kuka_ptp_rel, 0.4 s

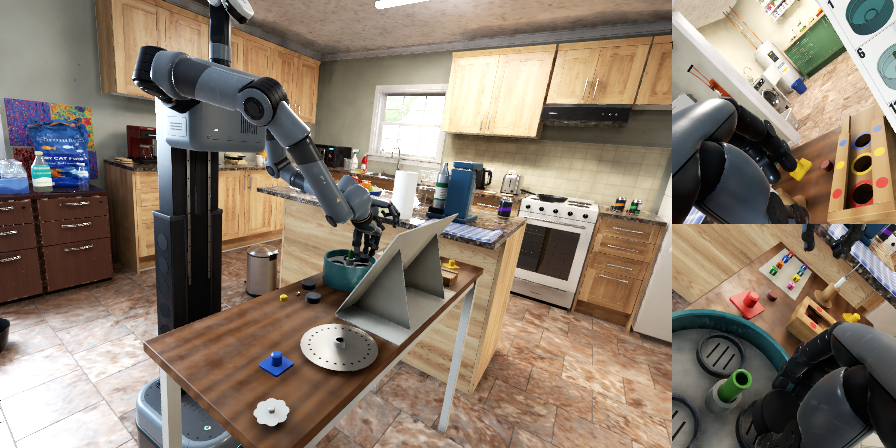R joints 90 1 -136 60 31 17 75, 507 197 105, 0 0 -100, 7 100 0, 36, tips 17 20 124, 26 72 125, 6 73 125, -13 42 57. L joints -26 33 -3 108 -23 -32 59, 475 457 157, 37 21 -90, -85 -32 -42, 29, tips 17 -24 124, 26 -70 125, 6 -69 124, -13 -40 66. Torso joints 814. Camera 955 -721 451, -51 83 -24, 84 54 9

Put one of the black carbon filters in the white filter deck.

R: PTP_REL {A1 -0.80, A2 -0.46, A3 -0.43, A4 -1.27, A5 0.07, A6 0.48, A7 -0.14}
R: GRIP(22.0)
L: PTP_REL {A1 -0.02, A2 -0.01, A3 -0.01, A4 0.06, A5 -0.03, A6 -0.04, A7 0.00}
L: GRIP(29.7)
